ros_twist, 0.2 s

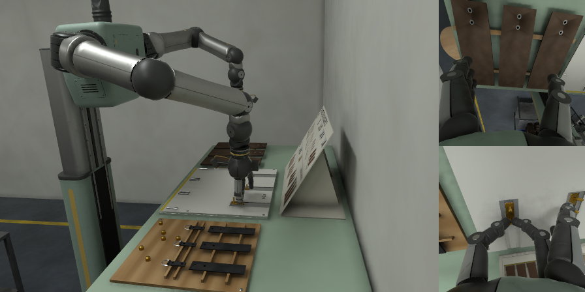R 536 -147 32, -5 10 -99, 3 99 10, 0, tips 0 -12 144, 23 88 141, 0 6 146, -23 80 144. L 444 399 146, -1 -1 -100, 1 -100 1, 126, tips 0 76 145, 23 -74 147, 0 -74 147, -23 -74 147. Base. Camera 718 -1165 505, -22 94 -28, 98 21 -6

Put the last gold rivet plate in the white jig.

right_twist: {linear: {x: -0.002, y: -0.001, z: -0.004}, angular: {x: -0.03, y: 0.06, z: 0.13}}
right_gripper: {position: 0.000}
right_thumb: {thumb_x: 0.000, thumb_y: 0.000, thumb_z: 0.000}
right_index: {index_x: 0.000, index_y: 0.000, index_z: 0.000}
right_middle: {middle_x: 0.000, middle_y: 0.000, middle_z: 0.000}
right_ring: {ring_x: 0.000, ring_y: 0.000, ring_z: 0.000}
left_twist: {linear: {x: 0.000, y: 0.000, z: 0.000}, angular: {x: 0.00, y: 0.00, z: 0.00}}
left_gripper: {position: 0.126}
left_thumb: {thumb_x: 0.000, thumb_y: 0.000, thumb_z: 0.000}
left_index: {index_x: 0.000, index_y: 0.000, index_z: 0.000}
left_middle: {middle_x: 0.000, middle_y: 0.000, middle_z: 0.000}
left_ring: {ring_x: 0.000, ring_y: 0.000, ring_z: 0.000}
cmd_vel: {linear: {x: 0.000, y: 0.000}, angular: {z: 0.00}}
